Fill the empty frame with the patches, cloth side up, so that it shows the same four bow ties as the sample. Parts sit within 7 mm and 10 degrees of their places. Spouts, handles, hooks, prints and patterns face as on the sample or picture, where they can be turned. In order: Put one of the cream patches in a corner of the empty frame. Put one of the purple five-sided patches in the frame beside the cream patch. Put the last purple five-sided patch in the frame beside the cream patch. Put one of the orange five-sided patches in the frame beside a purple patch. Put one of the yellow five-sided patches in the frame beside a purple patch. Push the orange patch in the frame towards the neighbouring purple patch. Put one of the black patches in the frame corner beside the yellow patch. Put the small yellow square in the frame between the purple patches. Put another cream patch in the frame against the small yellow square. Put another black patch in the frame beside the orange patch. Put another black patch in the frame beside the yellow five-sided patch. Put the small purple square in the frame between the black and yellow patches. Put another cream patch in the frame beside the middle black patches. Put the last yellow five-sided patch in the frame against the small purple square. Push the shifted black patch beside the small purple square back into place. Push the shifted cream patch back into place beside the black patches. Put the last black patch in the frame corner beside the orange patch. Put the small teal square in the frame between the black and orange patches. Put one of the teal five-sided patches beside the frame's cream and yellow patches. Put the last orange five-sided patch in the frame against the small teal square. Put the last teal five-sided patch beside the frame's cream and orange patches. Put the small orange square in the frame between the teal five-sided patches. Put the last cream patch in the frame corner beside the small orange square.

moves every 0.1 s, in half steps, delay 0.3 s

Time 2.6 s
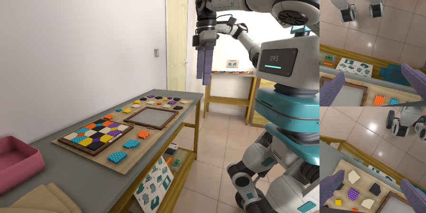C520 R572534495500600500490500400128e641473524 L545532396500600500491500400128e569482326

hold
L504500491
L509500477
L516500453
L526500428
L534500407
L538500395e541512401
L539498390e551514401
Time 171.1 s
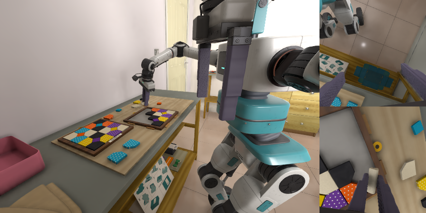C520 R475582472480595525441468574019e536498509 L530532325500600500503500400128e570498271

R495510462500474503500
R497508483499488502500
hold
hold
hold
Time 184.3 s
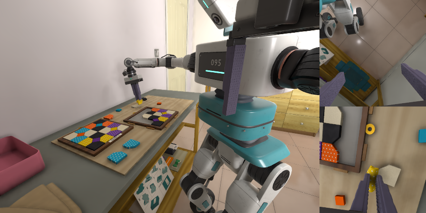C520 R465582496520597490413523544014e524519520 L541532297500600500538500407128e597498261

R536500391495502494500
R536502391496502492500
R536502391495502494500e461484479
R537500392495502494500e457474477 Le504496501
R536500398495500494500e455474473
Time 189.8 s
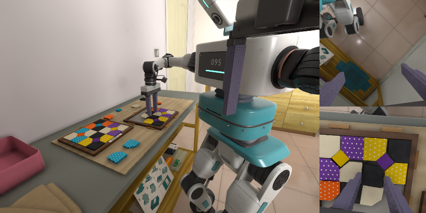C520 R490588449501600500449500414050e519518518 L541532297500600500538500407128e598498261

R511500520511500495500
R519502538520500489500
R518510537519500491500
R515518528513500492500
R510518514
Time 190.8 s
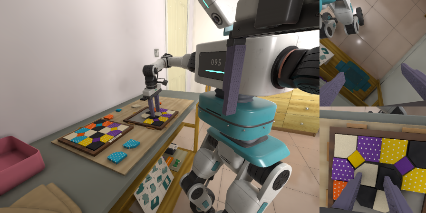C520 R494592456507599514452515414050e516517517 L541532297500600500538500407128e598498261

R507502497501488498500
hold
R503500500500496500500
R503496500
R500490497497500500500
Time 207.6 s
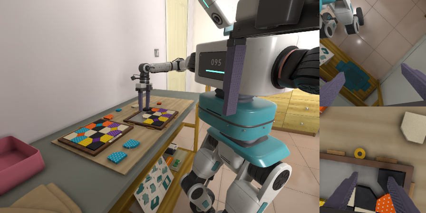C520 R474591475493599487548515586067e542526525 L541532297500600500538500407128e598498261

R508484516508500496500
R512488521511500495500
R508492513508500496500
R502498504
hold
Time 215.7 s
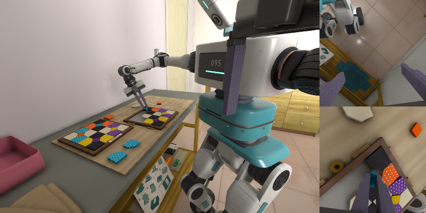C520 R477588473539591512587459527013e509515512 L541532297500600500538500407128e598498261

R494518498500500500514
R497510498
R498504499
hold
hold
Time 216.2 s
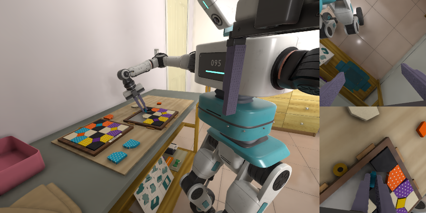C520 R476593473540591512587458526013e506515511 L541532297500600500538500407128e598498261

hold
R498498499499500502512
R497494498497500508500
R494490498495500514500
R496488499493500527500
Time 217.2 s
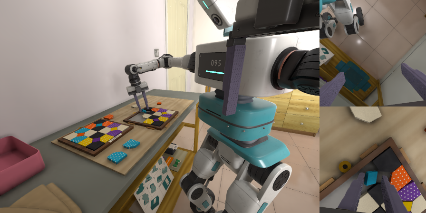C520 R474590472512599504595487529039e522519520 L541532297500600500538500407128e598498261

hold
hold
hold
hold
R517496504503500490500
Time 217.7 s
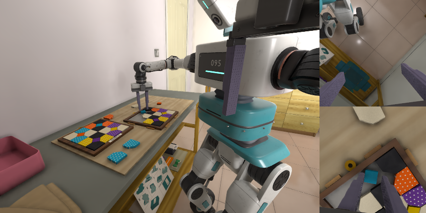C520 R474590472500600500596500529039e529522522 L541532297500600500538500407128e598498261

R531494508504500481500
R530504509506500482500
R523516506505500486500
R512518504503500492500
R504514501
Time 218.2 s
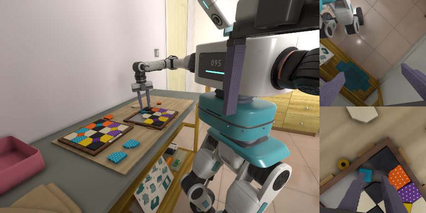C520 R479590474511599503595489529039e528521522 L541532297500600500538500407128e598498261

R506508502
R510504503
R512504504
R512504504
R512504504
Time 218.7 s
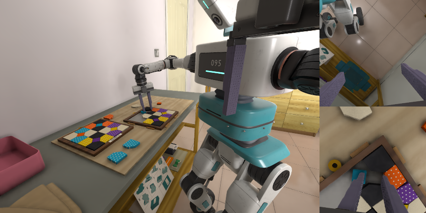C520 R481592474513599504595486529039e528521522 L541532297500600500538500407128e598498261

R514504505
R514504505
R514504505
R514504505
R518504506
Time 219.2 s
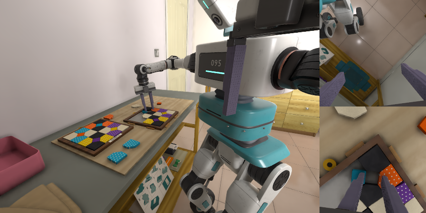C520 R484592475513599504595486529039e531522522 L541532297500600500538500407128e598498261

R520504507
R520504507
R517504507
R515504506
R512502504
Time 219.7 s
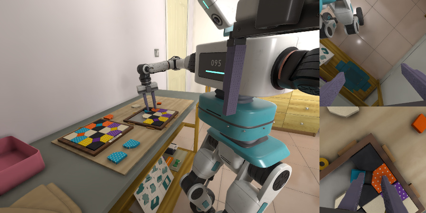C520 R488592476513599504595486529039e535523524 L541532297500600500538500408128e598498261

hold
R502500501
R502496501
R496490499499500502500
R491484496498500503500
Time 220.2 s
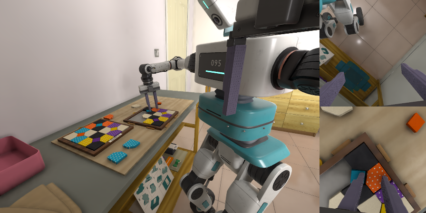C520 R490592477514599504595486529039e537523524 L541532297500600500538500407128e598498261

R482482494497500508500
R476484493497500510500
R483492496499500509500
R492498497
R498500499
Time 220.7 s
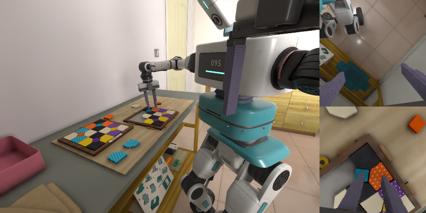C520 R487588476509600502595491529039e537523524 L541532297500600500538500407128e598498261

hold
R501500498500500500507
R498494486498498499500
R492488467498494499500
R484486442501490498500
R480488417501486498500
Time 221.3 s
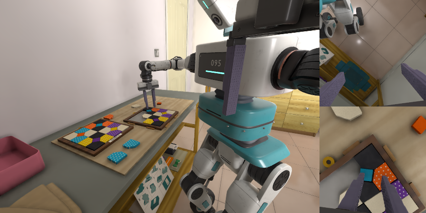C520 R486588475507600502595493529039e536523524 L541532297500600500538500407128e598498261

R476490399501482498500
R474490391500482497500e388460440
R473490390500482497500e392454428
R473492390500480497500
R472494387501480498500
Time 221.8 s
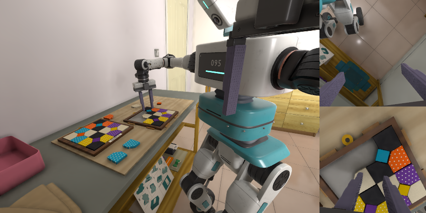C520 R481585455508600504591491541046e512515514 L541532297500600500538500407128e598498261

R473494385501480498500
R472498387500480497500
R472500387498482499500
R474502388500482500500e451486389
R472502387500480500500
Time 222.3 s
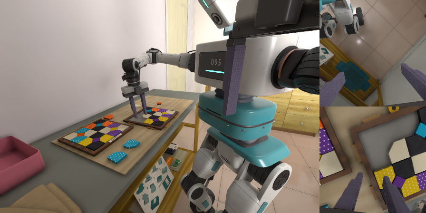C520 R473583424510599508581487557046e486507487 L541532297500600500538500407128e598498261

R472506387500480500500
R474508388501480498500
R471508389501480498500
R471510392500482500500
R474512398500484500500
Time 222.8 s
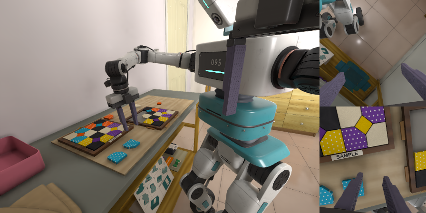C520 R466584393511599511569485570046e476506454 L541532297500600500538500407128e598498261

R476514409500484500500
R481516433499488502500
R487514459499492502500
R492508484
R495502497
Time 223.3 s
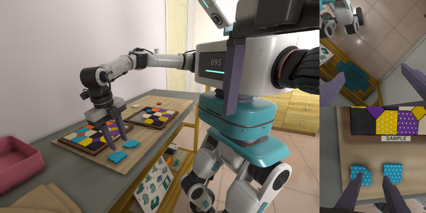C520 R460587365511598514557482580046e479511424 L541532297500600500538500407128e598498261

hold
hold
hold
hold
R497510500
R496520502502502501500
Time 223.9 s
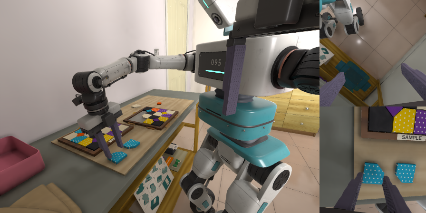C520 R458588362510599514555483582046e480512421 L541532297500600500538500407128e598498261

R496526502
R497528500
R498526499
R500520500
R502514501
hold
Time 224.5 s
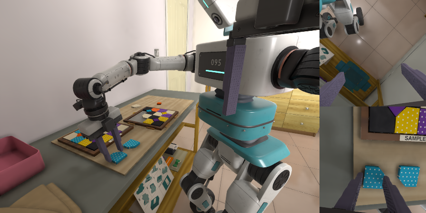C520 R457594362510598514556483581046e480516420 L541532297500600500538500407128e598498261

R500510500500500500467
hold
hold
hold
hold
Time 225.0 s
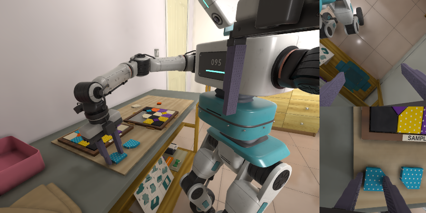C520 R457595362510598515556482581046e480516420 L541532297500600500538500407128e598498261

hold
R498512496
R498500496
R499478504
R502454518
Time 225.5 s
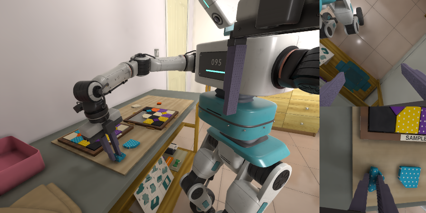C520 R458594362510598516556481581017e480516420 L541532297500600500538500407128e598498261

R505444541500500500500
R511454564504498498500
R515472582505496496500
R517488593506496495500
R519498602506496495500
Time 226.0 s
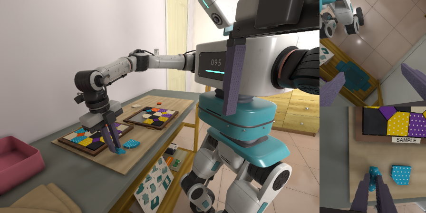C520 R459584371510598516555481581015e477509430 L541532297500600500538500407128e598498261

R519500602506496495500
R519500602506496495500e504486584
R519500602508496496500e509486580
R519500602508496496500e512498580
R519500602509496494500e516502578
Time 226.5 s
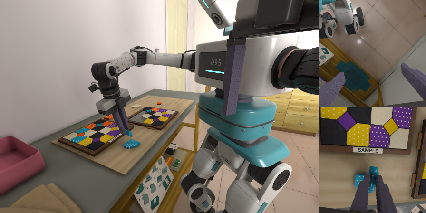C520 R463583395512597520551476582015e476506455 L541532297500600500538500407128e598498261

R517500600508496496500
R517500600508496496500
R518500596506496495500
R518500589506496495500
R514502571505496496500
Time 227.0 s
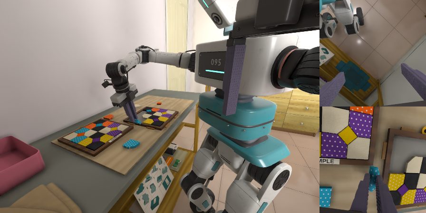C520 R469583425515595528547469583015e481506477 L541532297500600500538500407128e598498261

R509508550506498499500
R505510528
R502506511
R499502502501498498500
hold
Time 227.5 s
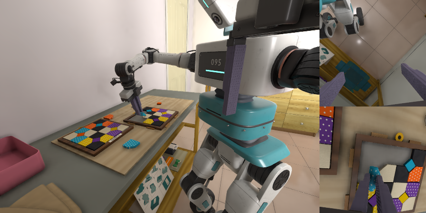C520 R472584442516594531544465582015e488508490 L541532297500600500538500408128e598498261

hold
R503500500
R506506499
R502526497
R496544495497502500500
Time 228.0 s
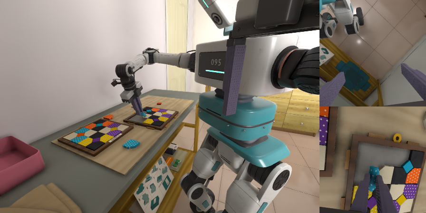C520 R472584443517593532543464583015e488508490 L541532297500600500538500407128e598498261

R494538491485502507500
R494520488474500513500
R499508494468500517500
R500504503468500517500
R502504504480500511500
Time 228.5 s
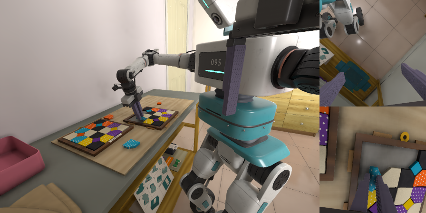C520 R472592441514596525545471585015e490511494 L541532297500600500538500407128e598498261

hold
hold
R502506501501500498540
R500506503501500498540
R500506503500500500540
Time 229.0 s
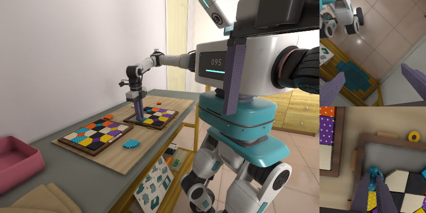C520 R472592441504600508547491588015e499513504 L541532297500600500538500407128e598498261

R502506501500500500540
R502500501500500500527
hold
hold
hold
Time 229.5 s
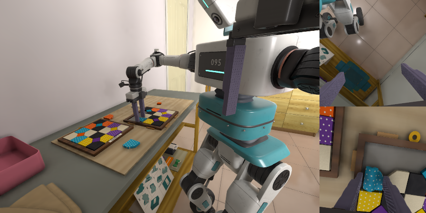C520 R472593441504600508547491588055e499513504 L541532297500600500538500407128e598498261

R498498499
R498488496492500504500
R498480496484500508500
R498484499488500506500
R500494500
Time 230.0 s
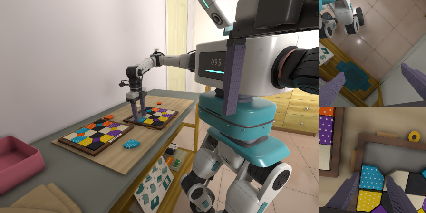C520 R472592441504600507547492588062e500513505 L541532297500600500538500407128e598498261

hold
hold
R489496477489500505500
R478496455480500511500
R477504457481500509500
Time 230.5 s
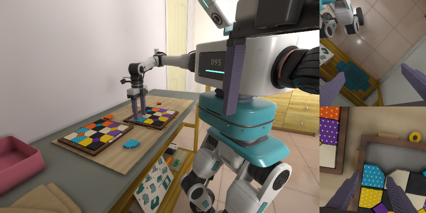C520 R472589440500600500547500588062e503514508 L541532297500600500538500407128e598498261

R483516468485500507500
R492518484
R499512494
R501506498
R506504499
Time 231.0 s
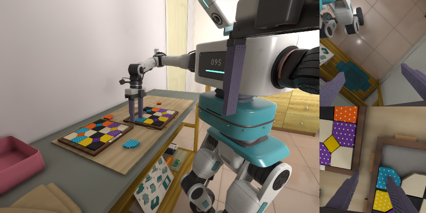C520 R467591432493599487546515587062e503515508 L541532297500600500538500407128e598498261

R507504497
R507502497
R506500499
R503498500
R502490504501500498500e503488502
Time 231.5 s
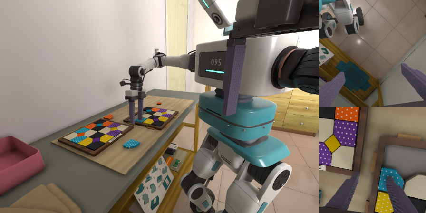C520 R468592431493599487546515588062e503515508 L541532297500600500538500407128e598498261

R504484508504500498500e500488500
R507482515508500496500
R512488521511500495500
R507492515507500497500
R503496507
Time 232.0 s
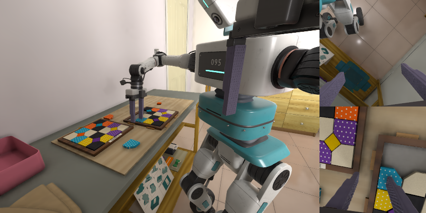C520 R469589432494599489546512588062e503513508 L541532297500600500538500407128e598498261

hold
hold
R489492505500488500484
R472484512500476500500
R452482522497460500500
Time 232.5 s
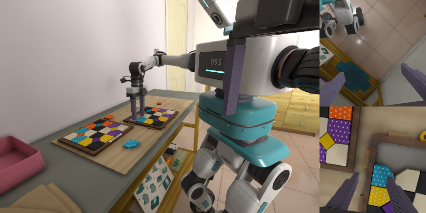C520 R470588435496600493547508588062e503513508 L541532297500600500538500407128e598498261

R435484530497444500500
R420486537494432501500
R412490541494424501500
R411496542496420502500
R411502542497420500500e460488459
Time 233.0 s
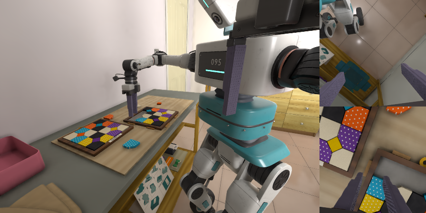C520 R456583442500599489506511599046e503512507 L541532297500600500538500407128e598498261

R409506541496420499500e453492449
R408508543496422499500e446502437
R416516539497428500500e443506428
R426518536500436500500
R445520525500452500500
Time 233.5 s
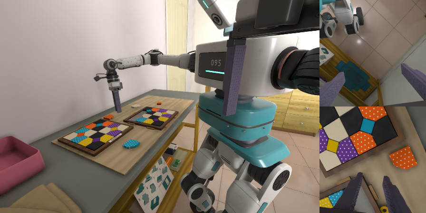C520 R434583452510599488443515581046e491511495 L541532297500600500538500408128e598498261

R464522516500468500500
R483514510502484501500
R495504504
hold
hold
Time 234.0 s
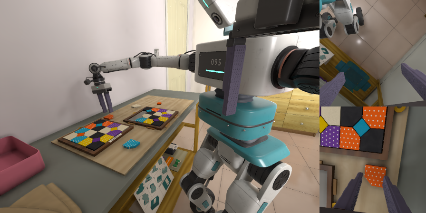C520 R419589459516598492413518546046e481515479 L541532297500600500538500407128e598498261

R499510502499498502500
R498518503499496502500
R499526504
R499528502500498500500
R500526500
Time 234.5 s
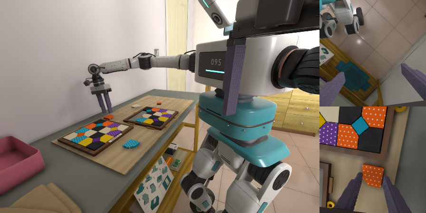C520 R418590459515599492412517545046e482516480 L541532297500600500538500407128e598498261

R500520500
R500512500
R500512500
hold
R500512500502500501467
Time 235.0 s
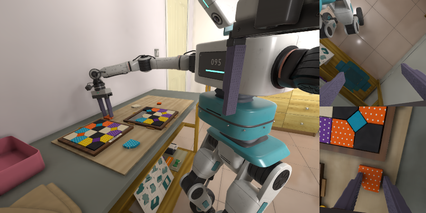C520 R418595460515599492412517544047e481518479 L541532297500600500538500407128e598498261

hold
hold
hold
hold
R492516504500500503500
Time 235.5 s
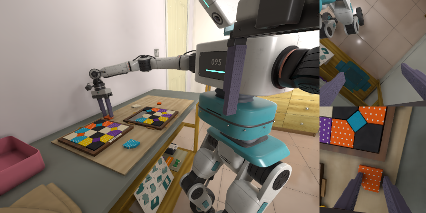C520 R418595460515599492412517544047e481518479 L541532297500600500538500407128e598498261

hold
hold
R493510507502500504496
R493498507
R500480507
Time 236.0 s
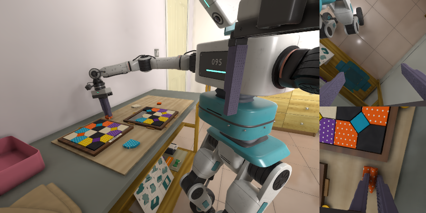C520 R419595459517598491412519544017e481518478 L541532297500600500538500407128e598498261

R517454507500500500500
R539442508500502497500
R561454511497502493500
R580472515496500492500
R591488518494500491500
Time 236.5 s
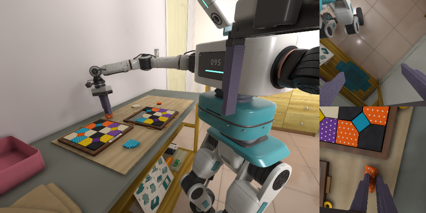C520 R421588460516598492412518544015e484514485 L541532297500600500538500407128e598498261

R596498517495502489500
R598500518495502489500
R598500518495500489500
R598500518494500488500
R593502517494502488500
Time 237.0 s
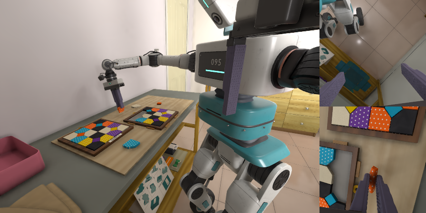C520 R444583464522597488414525544015e500514505 L541532297500600500538500407128e598498261

R586502517495502489500
R570504513496500492500
R547510509497500493500
R528510505
hold
